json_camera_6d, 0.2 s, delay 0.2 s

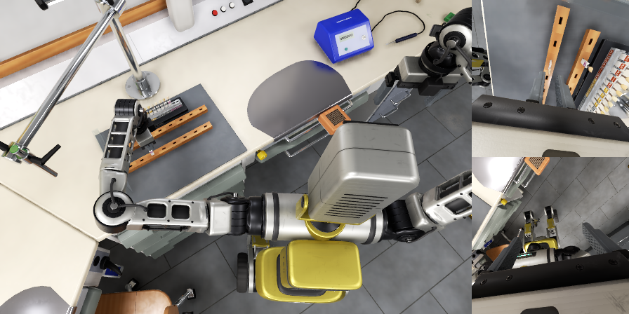R 399 -137 723, 0 40 92, 100 3 -1, 110. L -297 -45 1029, 0 40 91, -53 -78 34, 20. Base. Camera 1033, 0 -40 -92
{"right": {"position": [0.399, -0.137, 0.723], "rotation": [0.035, -0.915, 0.403, 0.999, 0.032, -0.014], "gripper": 0.110}, "left": {"position": [-0.297, -0.045, 1.029], "rotation": [-0.848, 0.484, -0.215, -0.529, -0.777, 0.342], "gripper": 0.020}, "base": [0.000, 0.000, 0.000]}

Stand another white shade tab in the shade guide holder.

{"right": {"position": [0.399, -0.137, 0.723], "rotation": [0.035, -0.915, 0.403, 0.999, 0.032, -0.014], "gripper": 0.110}, "left": {"position": [-0.297, -0.027, 1.068], "rotation": [-0.848, 0.484, -0.214, -0.530, -0.776, 0.343], "gripper": 0.020}, "base": [0.000, 0.000, 0.000]}
